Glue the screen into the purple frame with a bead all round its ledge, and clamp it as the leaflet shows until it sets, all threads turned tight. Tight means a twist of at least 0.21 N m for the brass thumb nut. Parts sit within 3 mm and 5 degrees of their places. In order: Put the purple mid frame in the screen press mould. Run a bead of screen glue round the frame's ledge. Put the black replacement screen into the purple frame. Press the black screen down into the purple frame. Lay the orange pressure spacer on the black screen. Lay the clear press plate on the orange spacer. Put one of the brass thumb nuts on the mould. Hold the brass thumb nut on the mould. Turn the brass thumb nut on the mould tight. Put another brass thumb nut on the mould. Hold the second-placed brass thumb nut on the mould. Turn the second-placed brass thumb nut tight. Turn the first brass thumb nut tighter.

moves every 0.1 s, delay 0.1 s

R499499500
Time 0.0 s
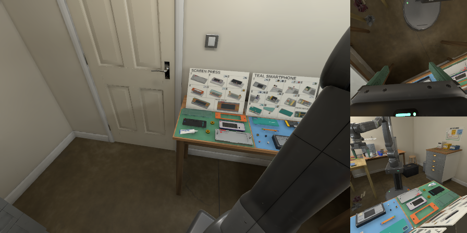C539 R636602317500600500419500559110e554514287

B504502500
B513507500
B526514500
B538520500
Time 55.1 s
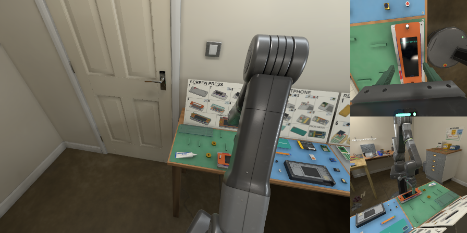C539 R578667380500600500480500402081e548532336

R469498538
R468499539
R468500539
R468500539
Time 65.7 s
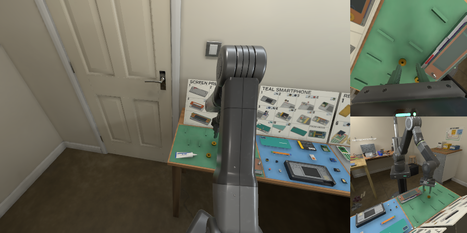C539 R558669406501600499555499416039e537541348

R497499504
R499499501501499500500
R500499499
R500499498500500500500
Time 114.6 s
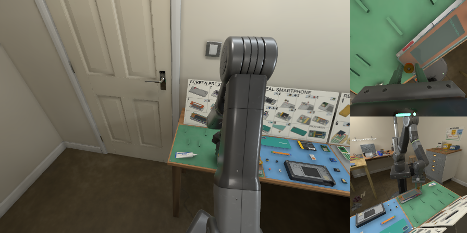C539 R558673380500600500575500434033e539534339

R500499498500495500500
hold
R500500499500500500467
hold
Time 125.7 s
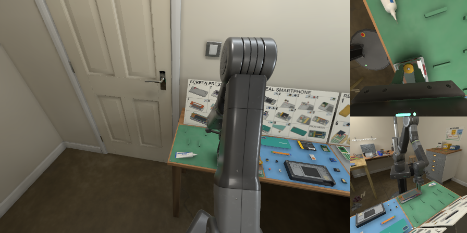C539 R558674380500600500556500583025e539534340

R500500499500551500500
R500500499500548500500
R500500499500530500500
hold
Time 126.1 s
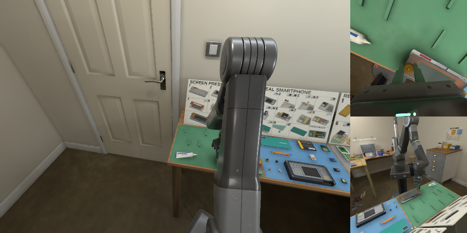C539 R558674380500600500597500525025e539534339

hold
R500500499500500500500
hold
R500500499500500500510
R500500499500500500508
hold
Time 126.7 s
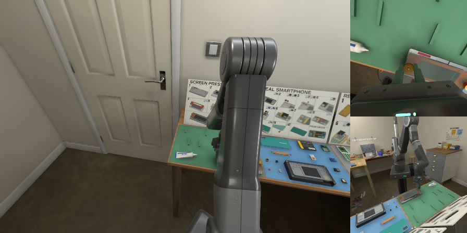C539 R558674380500600500598500522025e539534339

hold
R500499499500496500500
R500499499500478500500
R500499499500459500500
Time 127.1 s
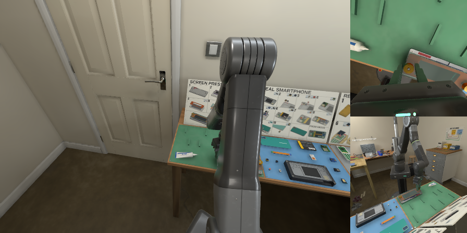C539 R558674379500600500596500529033e539534339

R500499499500451500500
R500499499500449500500
R500499499500448500500
R500500499500449500500
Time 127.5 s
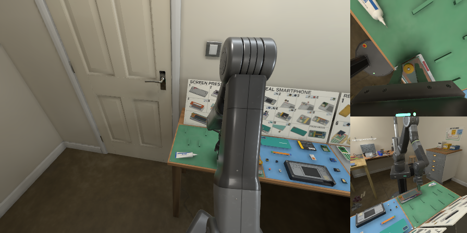C539 R558674380500600500542500591033e539534339

R500500499500449500500
R500499499500449500500
R500499499500449500500
R500499499500448500500
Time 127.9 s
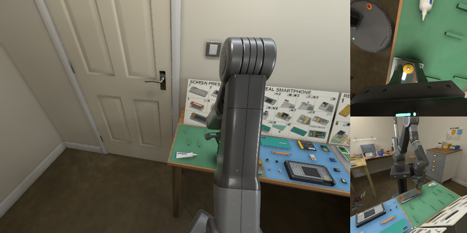C539 R558674380500600500466500594033e538534340

R500499499500448501500
R500499499500449501500
R501500499501449500500
R500500499501449500500
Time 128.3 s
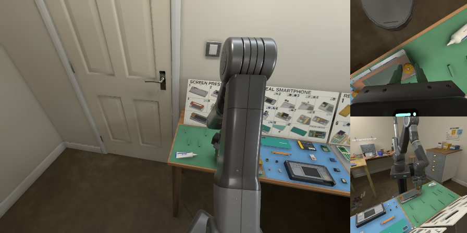C539 R558674380500600500409500542033e539534339

R500499499500449500500
R500499499500448499500
R500499499500448500500
R500499499500449500500
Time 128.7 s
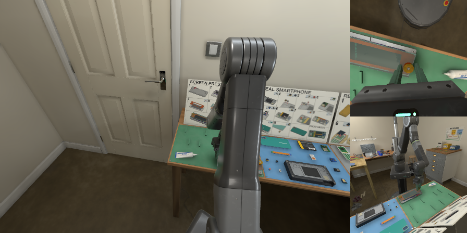C539 R558674380500600500406500465033e539534340

R501500499500449500500
R500500499500449500500
R500499499501449500500
R500499499501449500500
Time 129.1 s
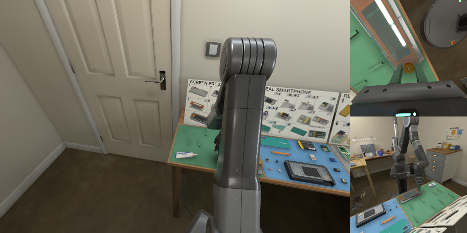C539 R558674380500600500458500409033e539534340

R500499498500449500500
R500499499500448500500
R500499499500448500500
R500499499501449500500
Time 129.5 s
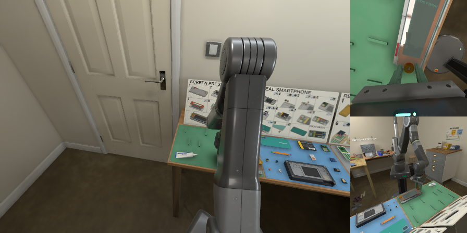C539 R558674380500600500534500406033e539534340

R500499499501449500500
R500499499500452500500
R500500499500470500500
hold
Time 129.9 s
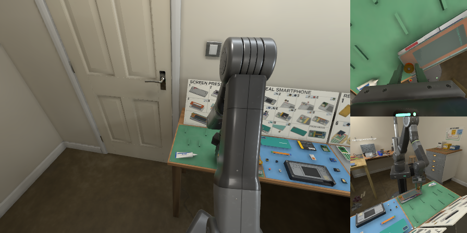C539 R558674380500600500584500446033e539534340

hold
R500499499500500500467
hold
hold
hold
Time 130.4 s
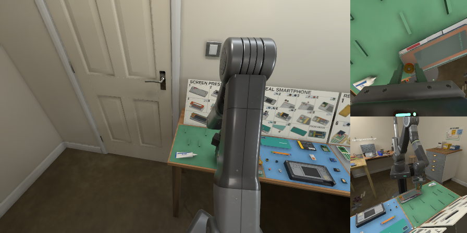C539 R558674380500600500585500447025e539534340

R500499499500504500500
R500499499500522500500
R500499499500541500500
R500499499500550500500
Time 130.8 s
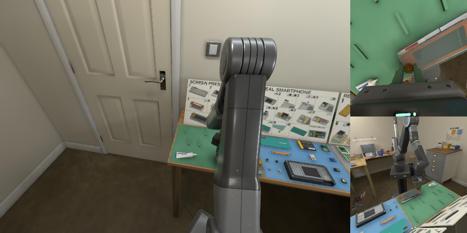C539 R558674380500600500570500429025e539534340

R499499499500551500500
R499499499500551500500
R499499499500552500500
R499499499500552500500
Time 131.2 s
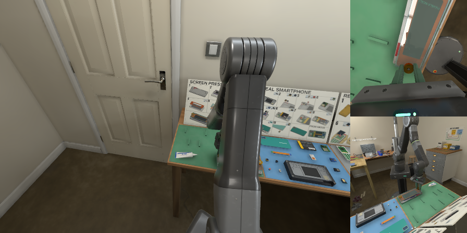C539 R558674379500600500500500400025e539534340

R499499500500551500500
R499499500500551500500
R499499500500551500500
R499499500500551500500
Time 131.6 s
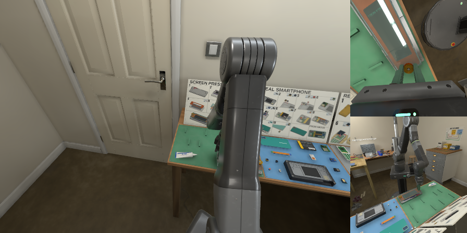C539 R558674379500600500429500430025e539534340

R500499500500552500500
R500499500500552500500
R500499500500551500500
R500499500500551500500
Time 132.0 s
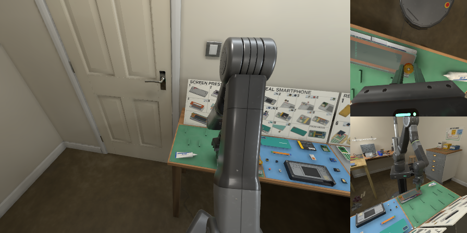C539 R558674379500600500400500501025e539534340

R500499500500551500500
R500500500500551500500
R500500500500552500500
R500500500500552500500
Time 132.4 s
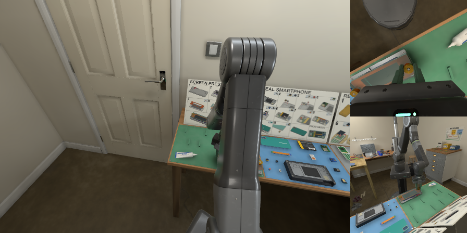C539 R558674379500600500429500571025e539534340

R500500500500551500500
R500500500500551500500
R500500500500552500500
R500500500500552500500
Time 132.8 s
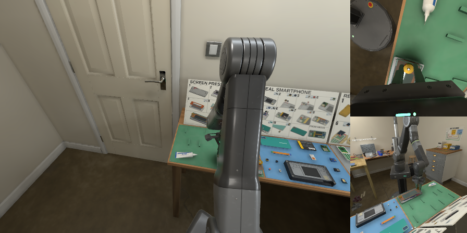C539 R558674380500600500500500600025e539534340

R500500499500551500500
R500500499500551500500
R500500499500551500500
R500500499500551500500
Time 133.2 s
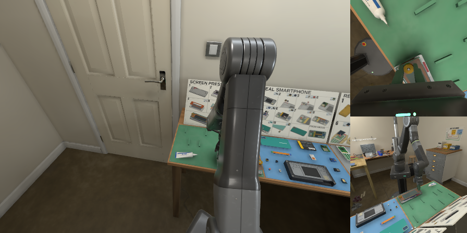C539 R558674380500600500571500570025e539534340

R500500499500548500500
R500500499500530500500
hold
R500500499500502500500
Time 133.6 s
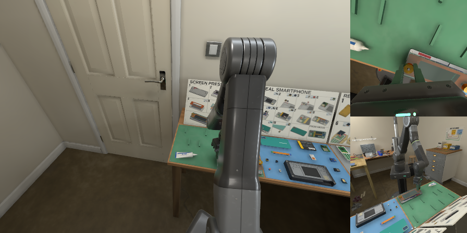C539 R558674380500600500597500522025e539534340

hold
hold
R500500499500500500510
R500500499500500500508
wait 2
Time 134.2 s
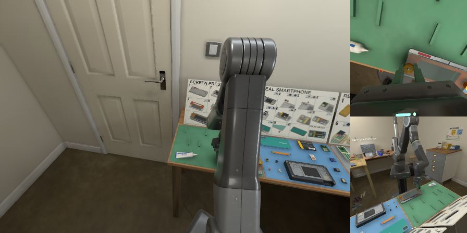C539 R558674380500600500598500522025e539534340

hold
R500499499
R500499499500496500500
R500499499500478500500
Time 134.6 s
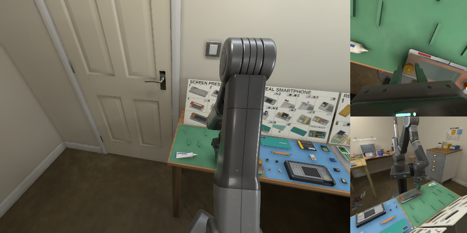C539 R558674380500600500597500522033e539534340

R500499499500459500500
R500499499500450500500
R500499499500449500500
R500499499500449500500
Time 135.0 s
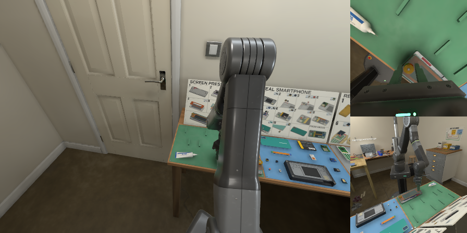C539 R558674380500600500567500574033e539534340

R500499499500448500500
R500499499500448500500
R500500499500449500500
R500500499500449501500
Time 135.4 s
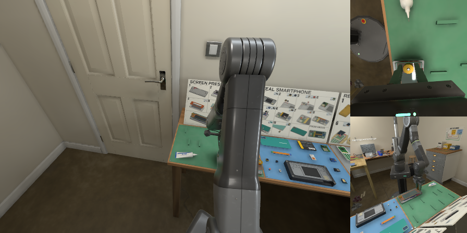C539 R558674380500600500494500600033e538534340

R500499499500449501500
R501499499501449500500
R501499499501448500500
R500499499500448500500
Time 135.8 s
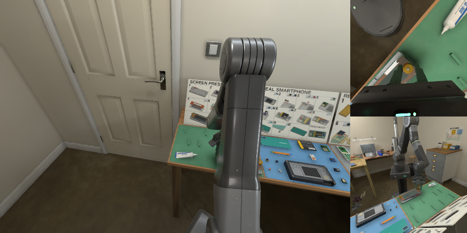C539 R558674380500600500426500567033e539534340

R500499499500449500500
R500500499500449500500
R500500499500449500500
R500499499500449500500
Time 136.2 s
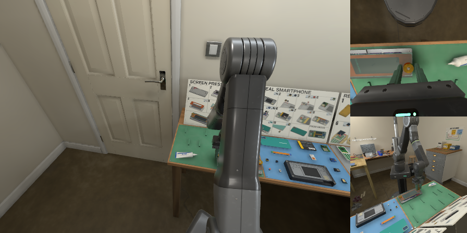C539 R558674380500600500400499495033e539534340

R500499499501449500500
R500499499501448500500
R500499498500448499500
R500499499500449499500
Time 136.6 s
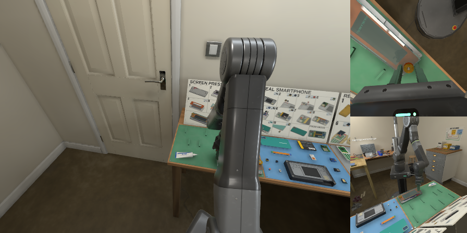C539 R558674380500600500433500425033e539534340

R500500499500449500500
R500500499500449500500
R500499499500449500500
R500499499500449500500
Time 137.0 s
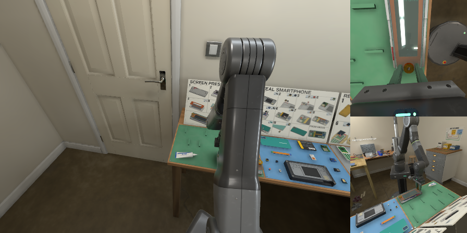C539 R558674380500600500505500400033e538534340

R500499499501449500500
R500499499501448501500
R500499498500452500500
R501500499500471500500
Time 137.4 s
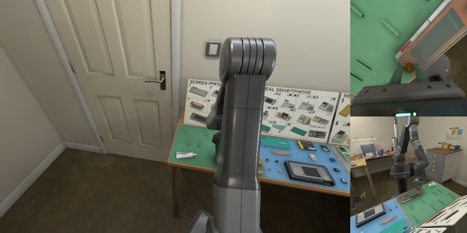C539 R558674380500600500574500433033e539534340

R500499499500490500500
hold
R500499499500500500467
hold
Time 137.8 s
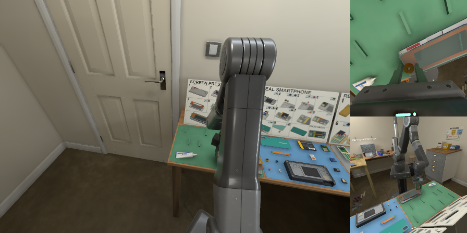C539 R558674380500600500585500447033e539534340

hold
hold
hold
hold
R500499499501504500500
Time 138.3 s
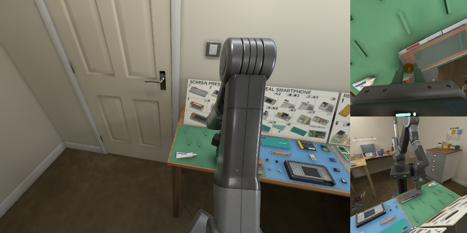C539 R558674380500600500585500447025e539534340

R500500499500523500500
R500500499500544500500
R499500499500553500500
R499500499500554500500
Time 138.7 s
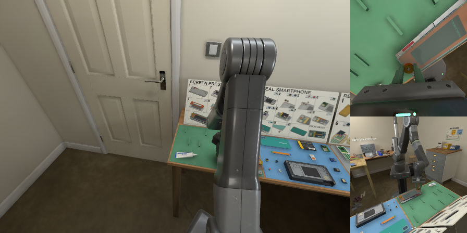C539 R558674380500600500553500415025e539534340

R499500499500554500500
R499500499500555500500
R499500499500555500500
R499500500500555500500
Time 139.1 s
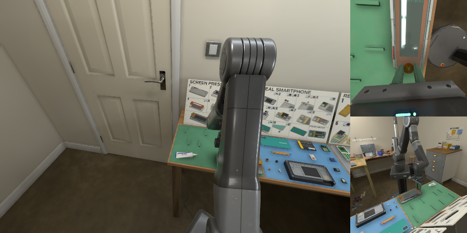C539 R558674379500600500473500404025e539534340

R499500500500554500500
R499500500500554500500
R499500500500555500500
R500500500500555500500
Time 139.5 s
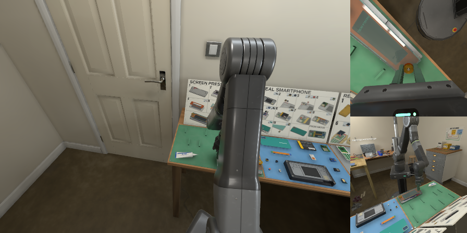C539 R558674379500600500411500455025e539534340

R500500500500554500500
R500500500500554500500
R500500500500555500500
R500500500500555500500
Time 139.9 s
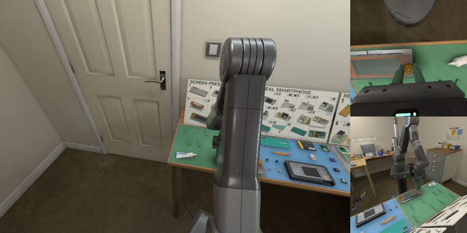C539 R558674379500600500407500536025e539534340

R500500500500555500500
R500500500500555500500
R500500500500554500500
R500500500500551500500
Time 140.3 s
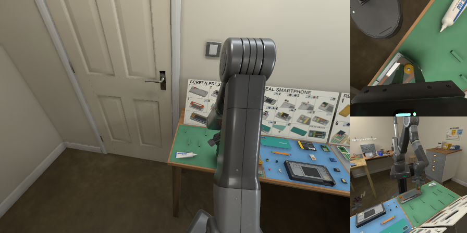C539 R558675379500600500464500593025e539534340

R500500500501532500500
R500500500501512500500
hold
hold
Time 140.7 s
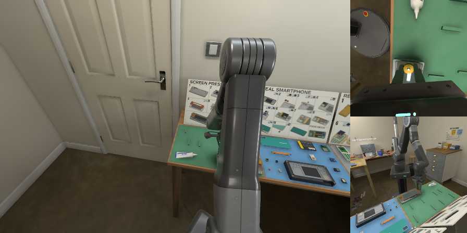C539 R558675380500600500500500600025e539534340

R500500500500502500514
hold
hold
hold
hold
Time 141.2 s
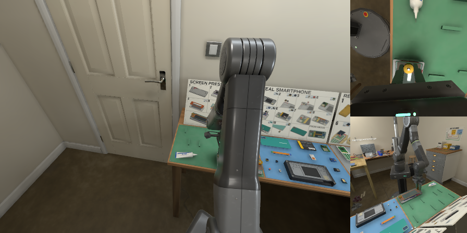C539 R558675380500600500501500600039e539535340

hold
hold
hold
R500493498
R501487498
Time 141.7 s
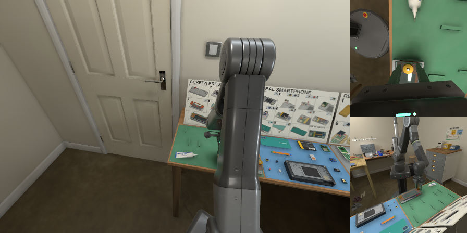C539 R558674380500600500501500600039e539534339

R503481498500496500500
R505479498500491500500
R510485497500481500500
R515494496500472500500
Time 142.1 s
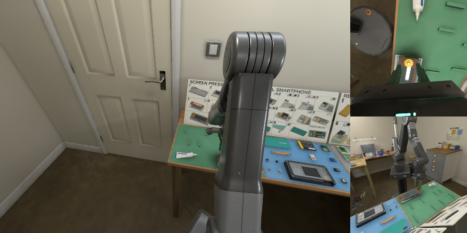C539 R561666379500600500486500599039e540530334

R518498496500466500500
R519499496500464500500
R519500495500463500500
R519500495500462500500
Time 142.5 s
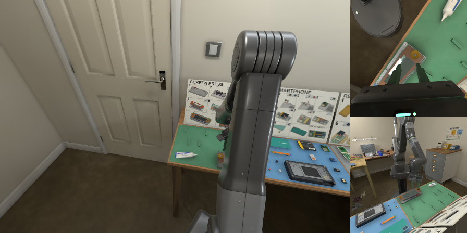C539 R569666378500600500437500578039e544530333

R520499495500462500500
R520499495501463500500
R519500495501463499500
R519500495500463499500
